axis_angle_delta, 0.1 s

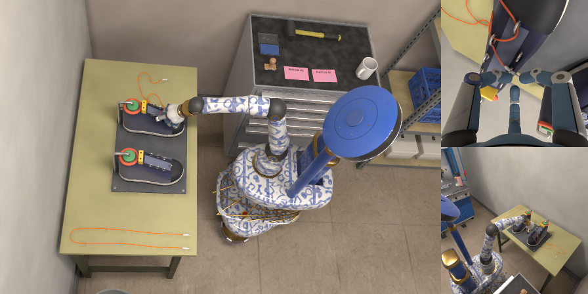R 610 -78 159, 53 -16 -83, 6 99 -15, 16, tips 0 -13 136, 15 9 132, -15 9 133. Base. Camera 627 930 1962, -14 -44 -89, -99 -2 17

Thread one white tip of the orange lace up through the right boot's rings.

position: 0.0 0.0 0.0; rotation: 0.59 -0.24 -0.77 0.1; gripper: 1.1; thumb: 0.0 2.2 -1.3; index: 0.0 0.0 -0.1; middle: 0.0 0.0 0.0
base: 0.0 0.0 0.0
